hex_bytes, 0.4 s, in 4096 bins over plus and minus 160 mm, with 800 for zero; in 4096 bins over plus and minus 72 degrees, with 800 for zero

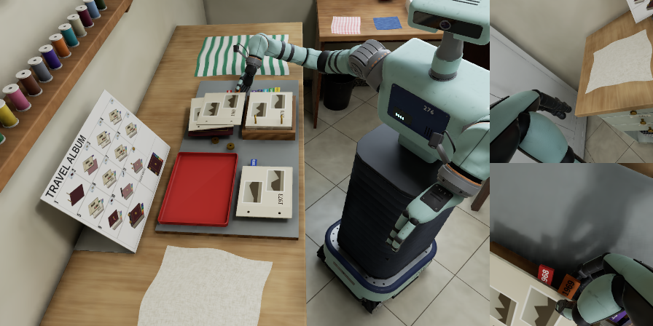R -93 826 1101, -48 7 -87, 4 100 6, 9, tips 13 32 103, 21 53 106, 6 54 104. L 262 593 337, 0 100 0, 83 0 56, 81, tips 13 10 103, 18 -89 104, 3 -90 105. Base. Camera 1798, -6 75 66, 100 8 0

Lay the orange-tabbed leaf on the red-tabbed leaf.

8088278087A67F47F7CA17F97F08067FC7F28008007DE80B800800800800800800000800800800800800800800800800800800800
